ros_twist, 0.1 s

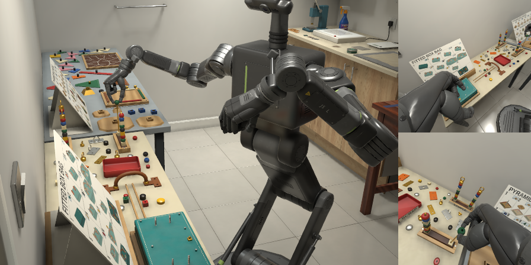R 242 -639 187, 11 23 -97, 91 -42 0, 8, tips 16 29 124, 16 59 125, 6 45 64, -10 42 56, -22 41 51. L 429 201 376, -27 -28 -92, -76 65 2, 29, tips 15 -16 124, 15 -78 125, 6 -44 74, -10 -41 66, -22 -39 59. Base. Camera 1232 872 826, -64 -65 -41, -71 70 1

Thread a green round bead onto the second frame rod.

right_twist: {linear: {x: 0.000, y: -0.002, z: -0.083}, angular: {x: 0.16, y: -0.09, z: 0.00}}
right_gripper: {position: 0.000}
right_thumb: {thumb_x: 0.000, thumb_y: 0.000, thumb_z: 0.000}
right_index: {index_x: 0.000, index_y: 0.000, index_z: 0.000}
right_middle: {middle_x: 0.000, middle_y: 0.000, middle_z: 0.000}
right_ring: {ring_x: 0.000, ring_y: 0.000, ring_z: 0.000}
right_little: {little_x: 0.000, little_y: 0.000, little_z: 0.000}
left_twist: {linear: {x: 0.000, y: 0.000, z: 0.000}, angular: {x: 0.00, y: 0.00, z: 0.00}}
left_gripper: {position: 0.030}
left_thumb: {thumb_x: 0.000, thumb_y: 0.000, thumb_z: 0.000}
left_index: {index_x: 0.000, index_y: 0.000, index_z: 0.000}
left_middle: {middle_x: 0.000, middle_y: 0.000, middle_z: 0.000}
left_ring: {ring_x: 0.000, ring_y: 0.000, ring_z: 0.000}
left_little: {little_x: 0.000, little_y: 0.000, little_z: 0.000}
cmd_vel: {linear: {x: 0.000, y: 0.000}, angular: {z: 0.00}}
